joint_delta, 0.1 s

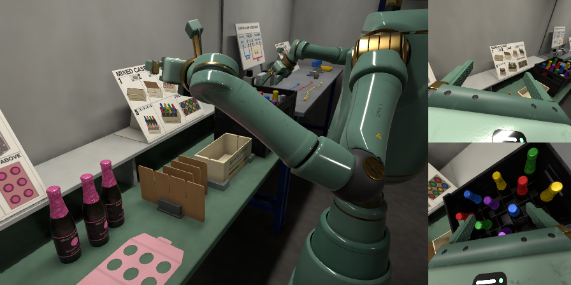R joints 45 68 -43 124 71 -91 -85, 494 -341 309, 62 -6 -78, -27 -95 -14, 110. L joints -6 55 43 106 -82 66 -74, 452 459 494, 83 -56 -7, -56 -80 -21, 110. Torso joints 401. Base. Camera 42 994 610, 45 -79 -41, -87 -50 1

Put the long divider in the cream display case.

R515504488501513445501500
